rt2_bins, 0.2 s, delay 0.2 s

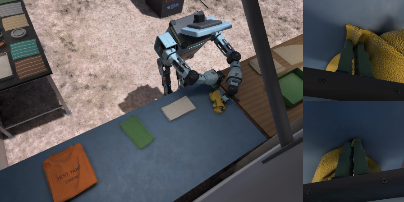R 432 88 816, 0 0 -100, -18 98 0, 4. L 601 80 816, 1 0 -100, 3 -100 0, 6. Base. Camera 1059 -1100 2323, -45 34 -83, 53 85 6

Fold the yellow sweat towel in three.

0 126 121 157 128 130 133 251 130 130 157 128 128 133 238 128 128 128
